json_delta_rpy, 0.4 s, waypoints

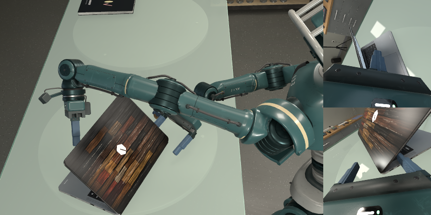R 351 376 1099, -2 93 -38, 100 1 -2, 110. L 454 615 1205, -48 43 -77, 76 -22 -60, 0. Camera -394 951 2157, 57 -44 -70, -66 -75 -7

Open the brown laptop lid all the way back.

{"right": {"position": {"x": 2.0, "y": -0.3, "z": -8.7}, "rotation": {"roll": -1.2, "pitch": 1.3, "yaw": -0.2}}, "left": {"position": {"x": -12.3, "y": 15.3, "z": -3.1}, "rotation": {"roll": 0.0, "pitch": 0.1, "yaw": 0.0}, "grip": 0.01}}
